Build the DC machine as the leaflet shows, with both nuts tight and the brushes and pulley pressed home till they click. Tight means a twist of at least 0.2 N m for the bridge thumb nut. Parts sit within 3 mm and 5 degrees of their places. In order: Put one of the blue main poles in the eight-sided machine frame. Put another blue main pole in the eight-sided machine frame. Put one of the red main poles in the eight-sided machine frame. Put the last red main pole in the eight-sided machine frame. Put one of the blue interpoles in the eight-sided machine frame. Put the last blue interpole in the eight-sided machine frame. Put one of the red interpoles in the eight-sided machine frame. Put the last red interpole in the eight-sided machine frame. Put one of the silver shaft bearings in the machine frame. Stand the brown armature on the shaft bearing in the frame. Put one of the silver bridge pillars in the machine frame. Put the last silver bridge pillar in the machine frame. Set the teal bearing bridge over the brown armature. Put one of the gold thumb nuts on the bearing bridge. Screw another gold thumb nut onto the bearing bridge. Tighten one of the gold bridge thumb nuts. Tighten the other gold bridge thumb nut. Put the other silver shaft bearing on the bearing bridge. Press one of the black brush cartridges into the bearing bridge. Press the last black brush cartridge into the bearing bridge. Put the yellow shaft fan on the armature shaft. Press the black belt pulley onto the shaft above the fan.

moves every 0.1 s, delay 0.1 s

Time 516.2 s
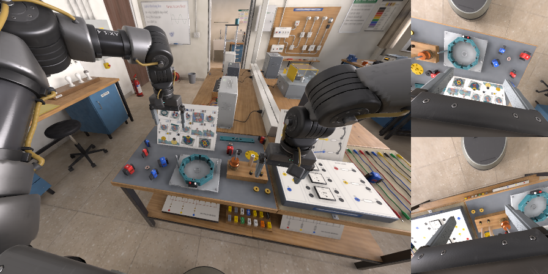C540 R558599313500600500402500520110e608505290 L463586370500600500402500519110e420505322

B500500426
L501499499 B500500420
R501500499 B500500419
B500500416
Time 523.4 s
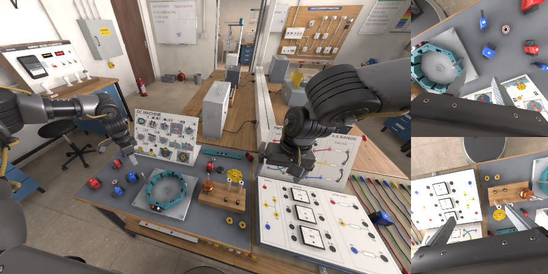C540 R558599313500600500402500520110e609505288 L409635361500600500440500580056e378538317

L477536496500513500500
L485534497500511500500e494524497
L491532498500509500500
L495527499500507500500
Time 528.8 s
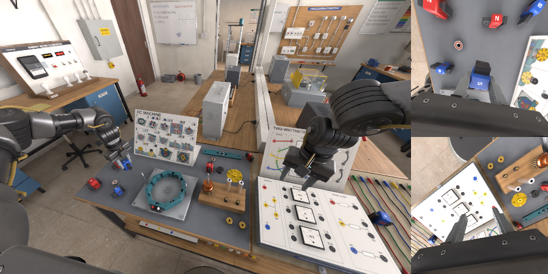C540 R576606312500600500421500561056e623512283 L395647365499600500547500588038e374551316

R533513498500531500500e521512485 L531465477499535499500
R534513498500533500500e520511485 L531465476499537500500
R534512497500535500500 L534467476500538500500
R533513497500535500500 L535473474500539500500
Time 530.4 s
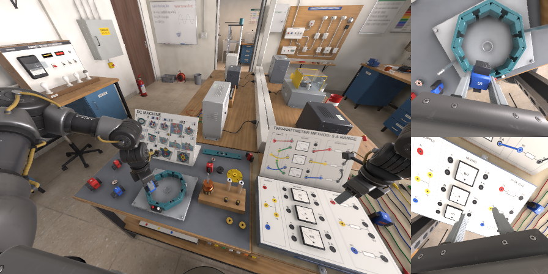C540 R632628309500600500597500522056e651535256 L438647334499600500558501419038e386547324

R533513498500542500500 L500509499500510500500
R533513498500541500500
R534513498500541499500
R534513497500540499500 L500498500
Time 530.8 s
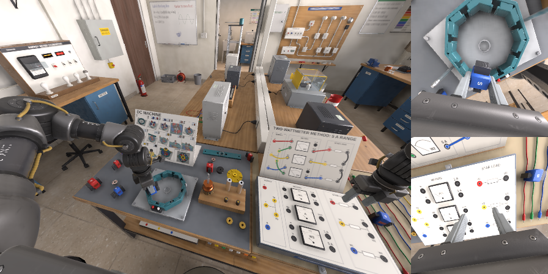C540 R644633309499600500596501470056e653540253 L437650334499600500550501414038e387550325

R533512498500539499500
R533512498501539500500
R533513498501538500500
R533513498500537500500e500508502
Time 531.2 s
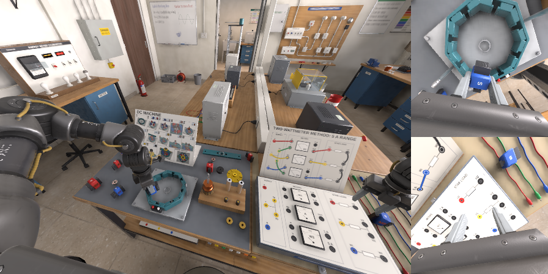C540 R660639307500600500560500420056e655546251 L437650334499600500551501414038e387550325

R533513498500534499500e499507505
R533512498500533499500
R533512498500531500500
R533513498500530500500
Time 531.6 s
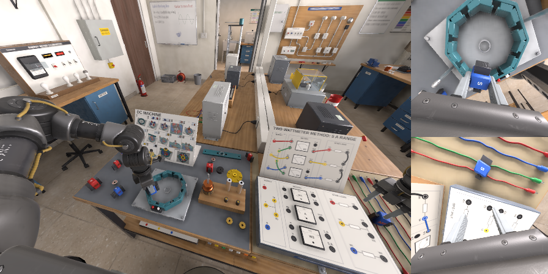C540 R671644307500600500521500402056e655549253 L437650334499600500551501414038e387550325

R534513498500529499500
R533513499501526499500
R532514499501524499500
R529517498500522500500
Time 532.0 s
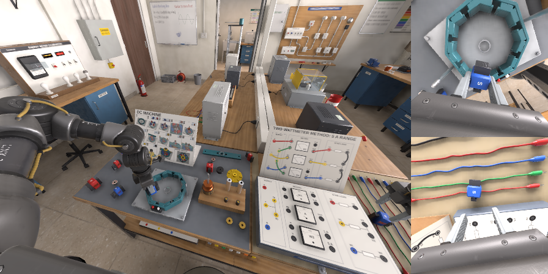C540 R685649306500600500481500402056e653555259 L437650334499600500551501414038e386550325

R520518498500519500500
R512518499500516500500
R506511499500510499500
R502504499500504499500
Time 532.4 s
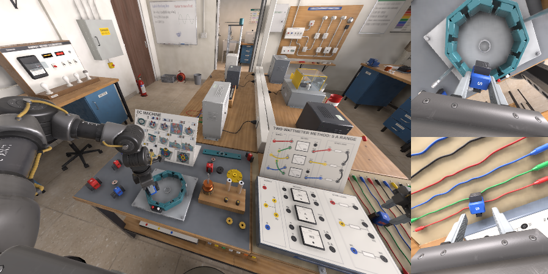C540 R692656306499600500457500410056e648564267 L437650334499600500551501414038e386550325

hold
R500499500
hold
hold
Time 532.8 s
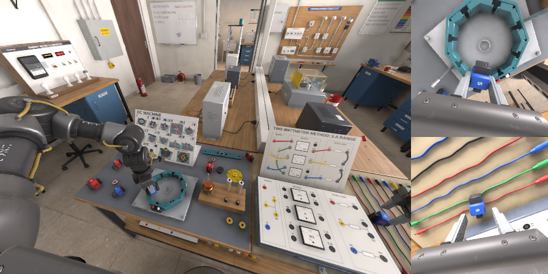C540 R693657306500600500455500411056e648565268 L437650334499600500551501414038e387550325

L500502499
L499505499500500499500
L499506499
L499506500
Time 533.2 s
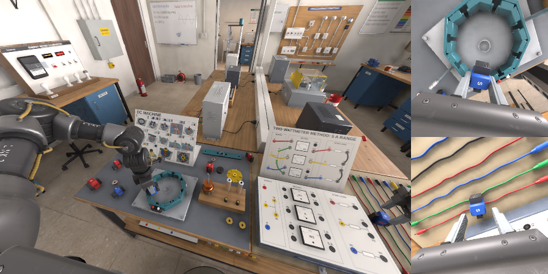C540 R693657306500600500455500411056e647565268 L437652334500600500551500414038e386551325

L500505500
L501505500
L501507499
L500512499
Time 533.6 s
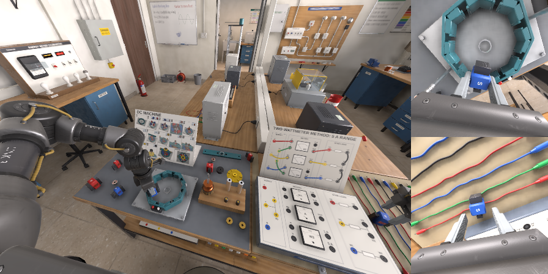C540 R693657306500600500455500411056e647565268 L437656334500600500551500414038e387554325

L500515500
L500516500
L500512500
L500507499
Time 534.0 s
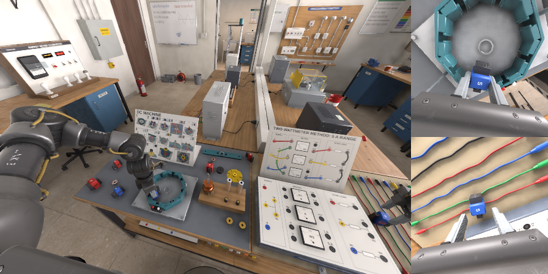C540 R693657306500600500455500411056e648565267 L437662333500600500551500414038e387557325

L500502500
L500500500
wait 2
L500501500500500500510
L500501500500500500508
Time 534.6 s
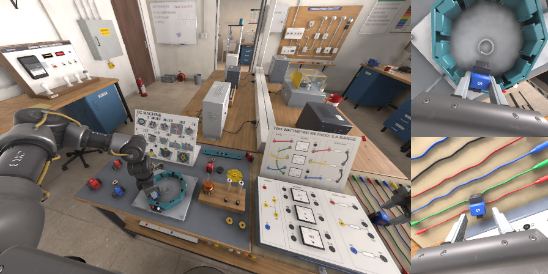C540 R693657306500600500455500411056e648565268 L437663334500600500551500414038e387559326

hold
hold
hold
hold
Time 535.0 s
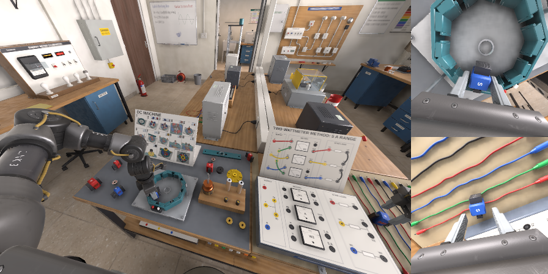C540 R693657306500600500455500411056e647565268 L437663334500600500551500414046e387559326

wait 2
R502505501 L500492500
R504511502500501500500 L500483500
R503517501 L500474500
R501519500500501500500 L499468500
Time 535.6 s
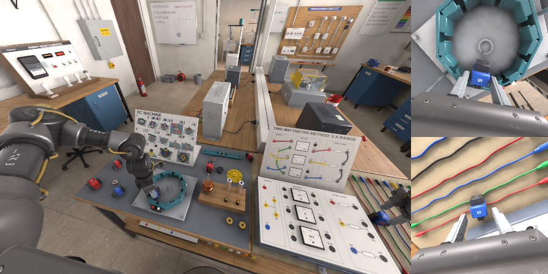C540 R694659306500600500455500411056e646568270 L437659334500600500551500414046e387557325

R500517500 L498459502e493472494
R500514500500500500460 L497452503e492466492
R500508500500500500460 L496450503e492466490
R500503500500500500460 L496453503e494471490
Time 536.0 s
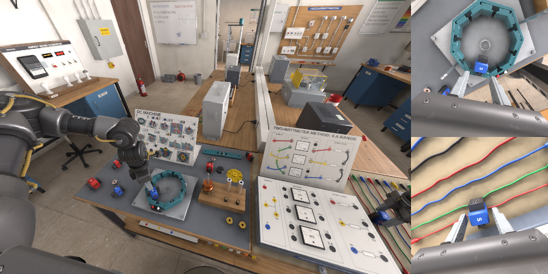C540 R694666306500600500454500411045e642575273 L436638335500600501551500414046e383542322

R500500500500500500460 L497464502e496478492
R500500500500500500490 L498476501
R500500500500500500490 L499488501
R500500500500500500490
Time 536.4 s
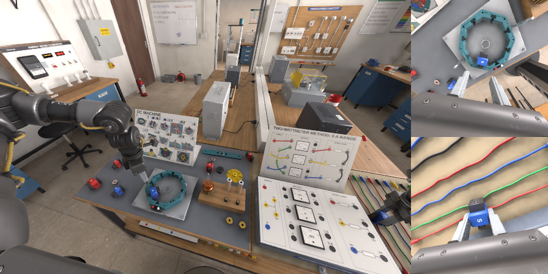C540 R694666306500600500454500411038e642575274 L435628335500600500551500414046e381536319

hold
hold
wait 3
R500492500
R500482500
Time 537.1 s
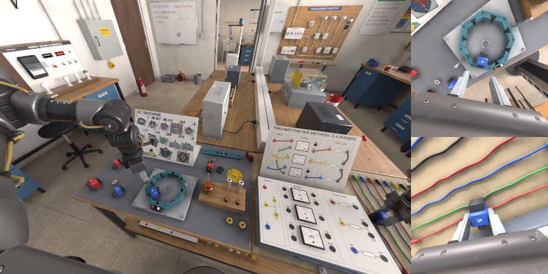C540 R694666306500600500454500411038e642575273 L435627335500600500551500414046e381536319

R500468500500495500500
R497457499500490500500
R490453501501485500500
R484457502501482500500
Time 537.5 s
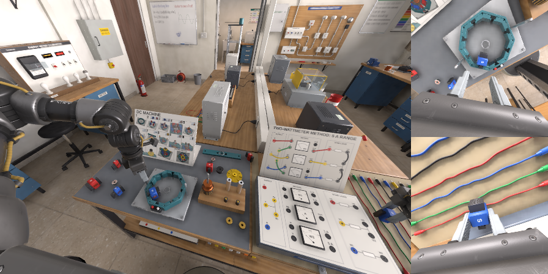C540 R693656306500600500460500408038e646565269 L435627335500600500551500414046e381536319

R475469504500479500500
R467480505500477500500
R457486507500474500500
R451487508500473500500
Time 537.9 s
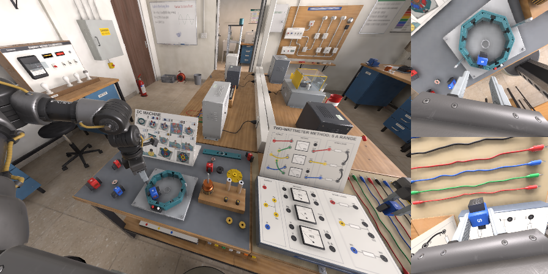C540 R684643308500600500488500401038e652553259 L435627335500600500551500414046e381536319

R446487510500470501500
R446487508500469501500
R446488509500468501500
R445488509500466500500
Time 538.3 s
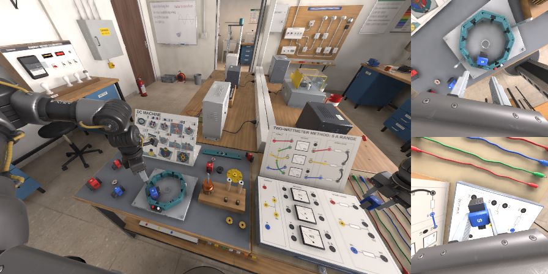C540 R661638312500600500535500406038e654548255 L435627335500600500551500414046e381536319

R445488509499464500500
R445487509500463500500e491488517
R445487509500463501500e490486518
R445488509500462501500e488487521
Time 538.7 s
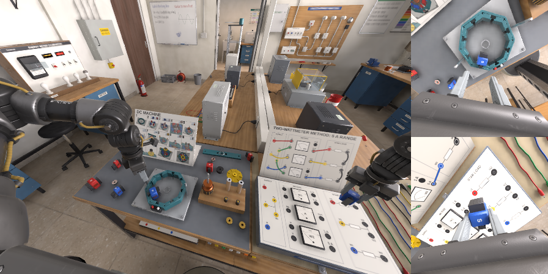C540 R642634315501600500572500430038e651545259 L435627335500600500551500414046e381536319

R446488509500461500500e484488526
R446488509500460500500e482488527
R446488509500460500500e480487528
R446488509500460501500e478486528
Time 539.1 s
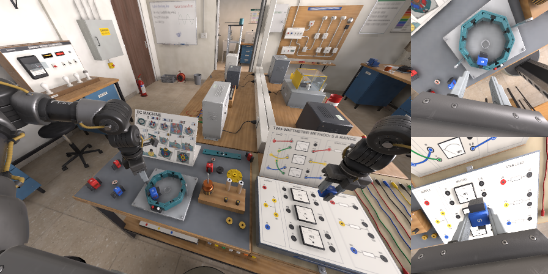C540 R620630319500600500598500478038e646539268 L435627335500600500551500414046e381536319

R446487509500461500500
R446487508500461500500
R446487509500461500500
R446488509499461500500
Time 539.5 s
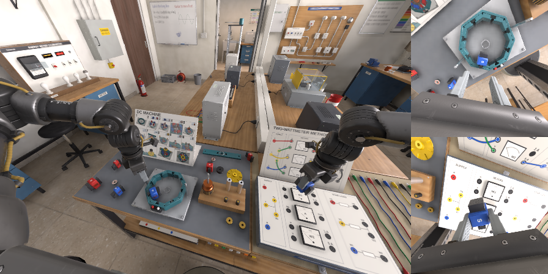C540 R598625323500600501594500534038e636534281 L435627335500600500551500414046e381536319

R446488509500462500500
R447488508500463500500
R446487508500464501500e459486525
R446487509500465500500e458485523
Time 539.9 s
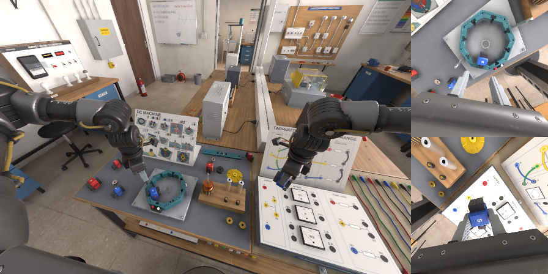C540 R576621326500600500562500578038e621530293 L435627335500600500551500414046e381536319

R446488509500467500500e455488522
R447488509500468500500e455488519
R446488509500469501500e453488516
R447488508500472501500
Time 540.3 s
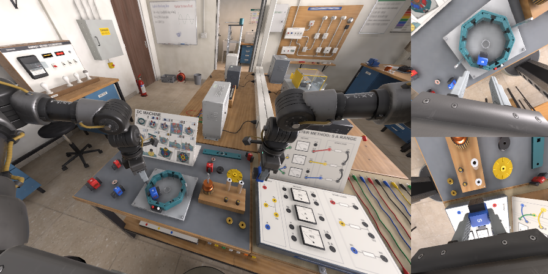C540 R551616331500600500513500599038e598523303 L435628335500600500551500414046e382536319

R447488508500474500500
R448487509501475500500
R452491508501477500500
R459496506500480500500
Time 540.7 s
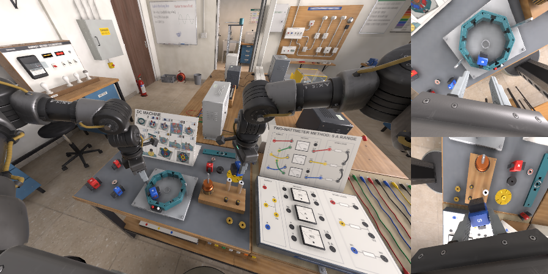C540 R532612334500600500480500598038e583520307 L435627335500600500551500414046e381536319

R473503504500483500500
R486508502500486501500
R496507501500492501500
R500502500
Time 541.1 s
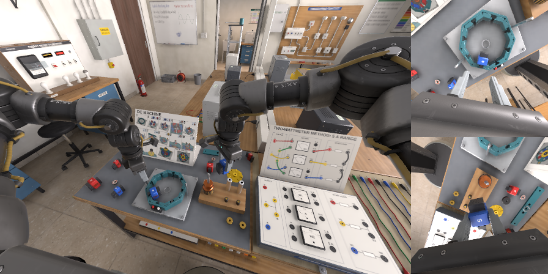C540 R519613336500600500454500589038e571521309 L435627335500600500551500414046e382536319

hold
hold
hold
hold
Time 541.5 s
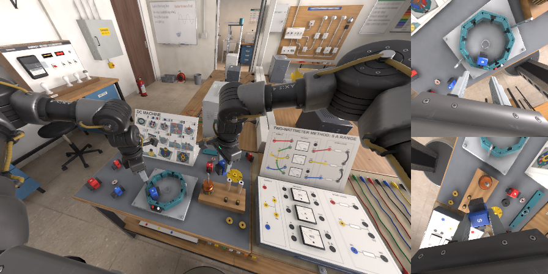C540 R519614336500600500454500589038e570521309 L435627335500600500551500414046e381536319

B500500501
B497500507
B491500518
B485500531
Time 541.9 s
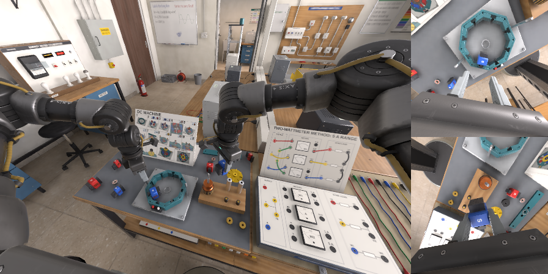C540 R519614336499600500454500589038e569521308 L435627335500600500551500414046e380536316

R497497497 L497499496 B479499543
B474499554
R497497498 B469498563
L499499498 B466498570
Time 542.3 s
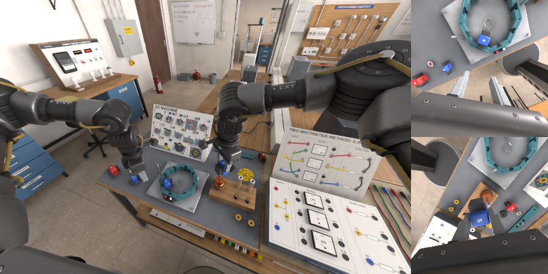C540 R519614336500600500454500589038e567521309 L435627335500600500551500414046e378536314

R500498498501499500500 B463497575
B461497578
R500498498 B460497580
B460497579
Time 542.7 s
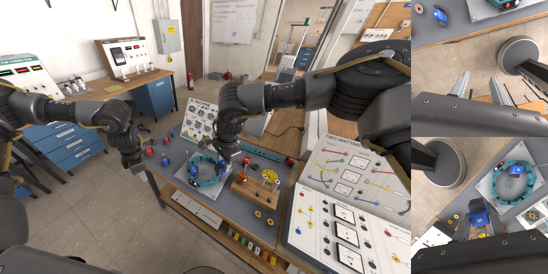C540 R519614336500600500453500588038e570521308 L435627335500600500551500414046e381536318

B463497575
B466498568
B470498560
B473499552
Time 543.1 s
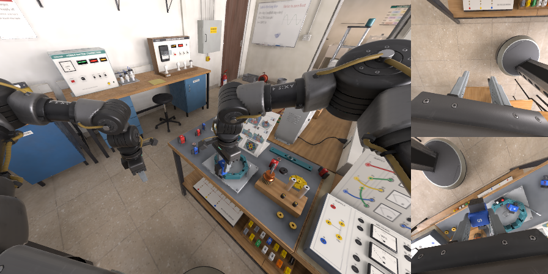C540 R519613336500600501453500588038e571521309 L435627335500600500551500414046e382536319

L502499500 B479499541
B485499529
R502499501 L502500502 B492499518
B500500508
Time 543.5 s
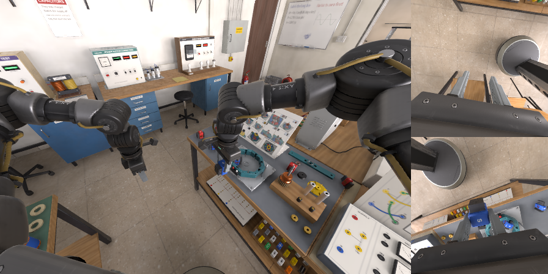C540 R519613336500600501453499588038e570521310 L435627335500600500551500414046e382536319

R504500502499501500500 L503500502 B509500508
B520500516
B531500527
R497499502 L498502502 B541501536
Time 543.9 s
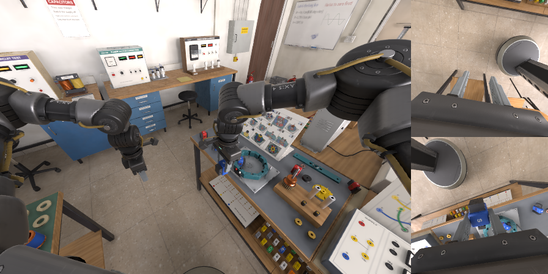C540 R519613336500600500454500589038e570521310 L435627336500600500551500414046e381536320

B551502544
B559502549
L499501501 B564503552
L500500501 B567503556
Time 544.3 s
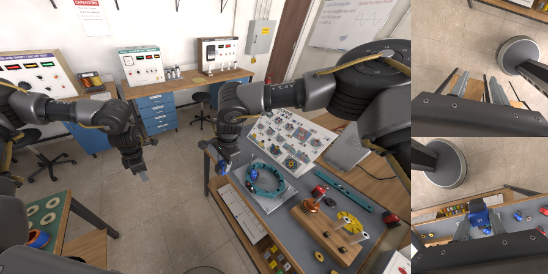C540 R519613336500600500454500589038e569521314 L435627335500600500551500414046e380536320

B570504558
B569504556
B568504556
B564503551
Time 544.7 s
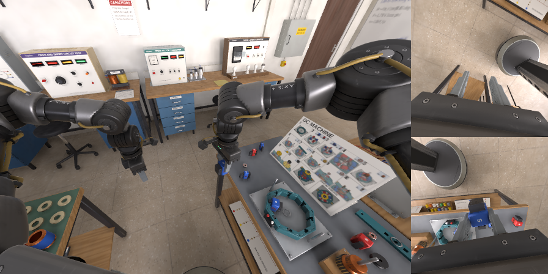C540 R519613336500600500454500589038e568521314 L435627335500600500551500414046e380536320

B558503546
B551502541
B542502533
B532501524
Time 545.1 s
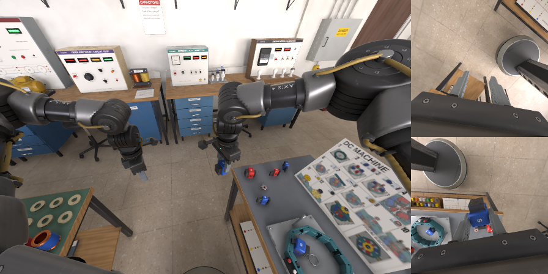C540 R519614336500600499454501589038e569521308 L435627335500600500551500414046e381536318

B520501516
R502497497 L502498497 B509501507
L502498497 B502501498
R501497496 B500500488
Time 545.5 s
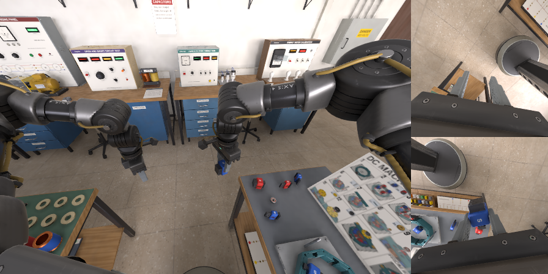C540 R519614336500600499454501589038e570521308 L435627335500600500551500414046e382536318

B500500479
R501499501 L501500501 B499500470
B499500462
R502499500 B500500454
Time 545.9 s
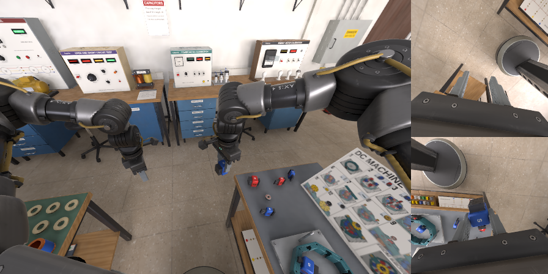C540 R519613336500600500454500589038e570521309 L435627335500600500551500414046e382536319

L502499499500501500500 B500500446
B500500439
B500500433
R501498499 B500500429
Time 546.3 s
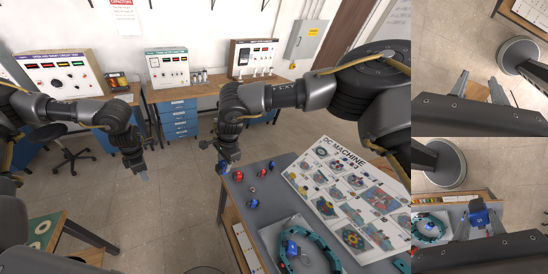C540 R520614336500600500454500589038e573521307 L436627336500600500550500413046e384536322

R501498499 B500500423
L501499499 B500500420
B500501417
B500501416
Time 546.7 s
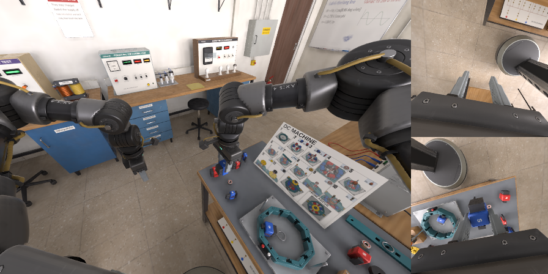C540 R520613336500600500454500589038e573521306 L436627335500600500550500413046e385536322

B500501413
B500501415
B500501415
B500501418
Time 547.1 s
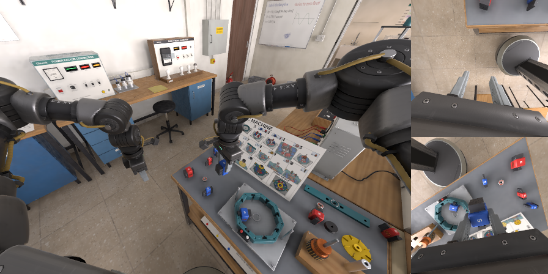C540 R520614336500600500454500589038e571521308 L436627335500600500550500413046e382536319

B500501420
B501501425
B501501429
B500501435
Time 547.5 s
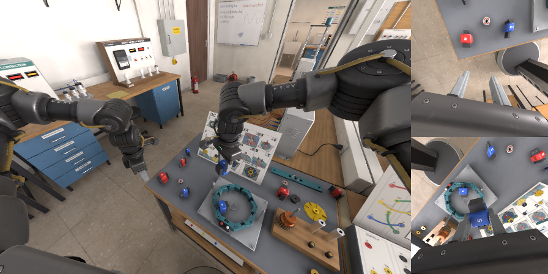C540 R520613336500600500454500589038e570521309 L436627335500600500550500413046e382536319

B500501441
B501501449
R499498499 B501501456
L498500499 B500501465
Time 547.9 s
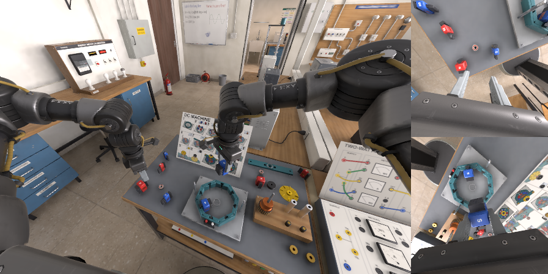C540 R520613336500600500454500589038e570521309 L436627336500600500550500413046e382536319

R498499500 B500501473
B500501483
R498498499 B501501491
L499500499
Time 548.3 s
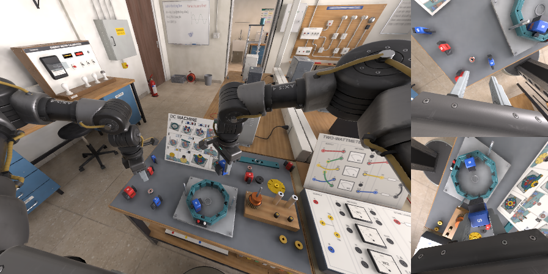C540 R519614336500600500454500589038e570521309 L435627335500600500550500413046e381536319

hold
hold
hold
R497503496 L495503499500498500510 B500500500
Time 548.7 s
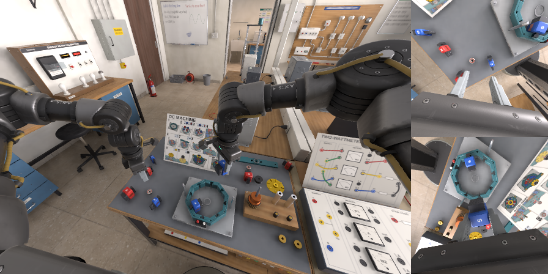C540 R519614336500600500454500589038e570521309 L435627335500600500550500413046e382536319

R493509493 L488509500500495500500
R492518493500499500500 L479517500500491500500
R493525496 L472522501500489500500
R497532498500499500500 L465527501500486500500
